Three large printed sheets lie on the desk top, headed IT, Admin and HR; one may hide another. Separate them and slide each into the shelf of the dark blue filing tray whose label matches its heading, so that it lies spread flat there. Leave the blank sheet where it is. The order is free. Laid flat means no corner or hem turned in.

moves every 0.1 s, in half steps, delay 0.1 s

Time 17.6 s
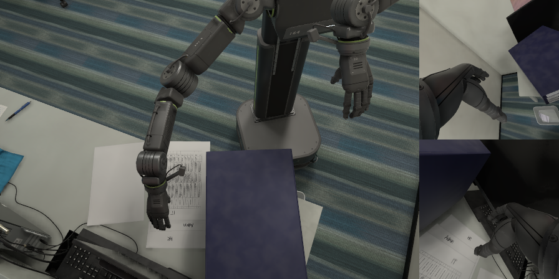C563 R444748314500600500500500400066t512500604i518578605m503578605r489578603l477578591e457705410 L562668360500600500483500599081t513510603i518411604m503410605r489410602l476412586e623615425

R501442504e503444497 L503444503e497446497
R501442504e503444497 L503444503e497446497
R503442503e503444497 L503444503e497446497
R503442503e503444497 L503442503e497446497
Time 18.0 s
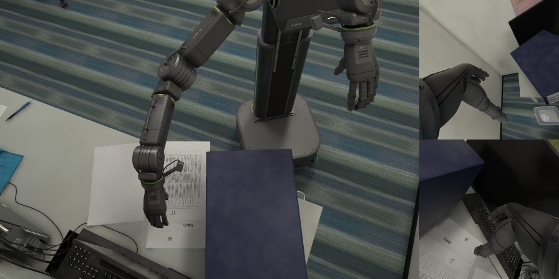C563 R444739314500600500500500400066t512500604i518578605m503578605r489578603l477578591e457697410 L562659361500600500483500599081t513510603i518411604m503410605r489410602l476412586e623606425

R503442503e503444497 L503444503e497446497
R501442504e505444496 L501444504e497446497
R501446504e505444496 L501448504e496446495
R503454503e507446496 L501454504e496446495
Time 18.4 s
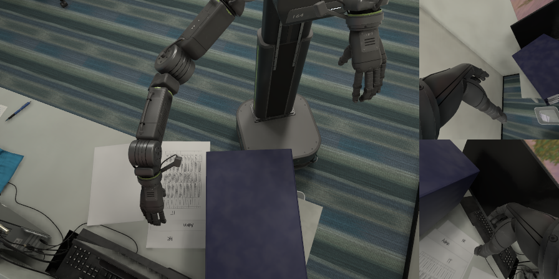C563 R444730314500600500500500400066t512500604i518578605m503578605r489578603l477578591e457688410 L562650360500600500483500599081t513510603i518411604m503410605r489410602l476412586e623597425

R502464501e507458496 L503464503e496458495
R502474501e505472494 L503476503e496472495
hold
hold
